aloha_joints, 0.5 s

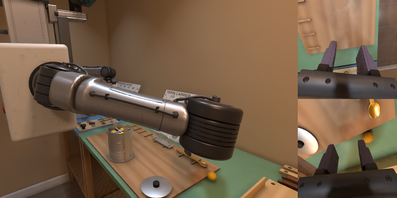R joints 71 60 -86 110 77 -82 -22, 470 -313 980, 0 0 -100, 95 -30 0, 42. L joints 89 70 -90 128 103 -78 -51, 378 264 1100, -9 -29 -95, -95 30 0, 42. Torso joints 491. Base. Camera -31 -741 1331, 55 81 -21, 82 -57 -3
[1.550, 1.221, -1.563, 2.241, 1.798, -1.364, -0.882, 0.45, 1.247, 1.049, -1.494, 1.929, 1.347, -1.433, -0.379, 0.45, 0.491, 0.000, 0.000, 0.000]

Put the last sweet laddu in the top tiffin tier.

[1.551, 1.221, -1.563, 2.241, 1.799, -1.365, -0.882, 0.45, 1.195, 1.061, -1.473, 1.688, 1.359, -1.359, -0.420, 0.45, 0.491, 0.000, 0.000, 0.000]
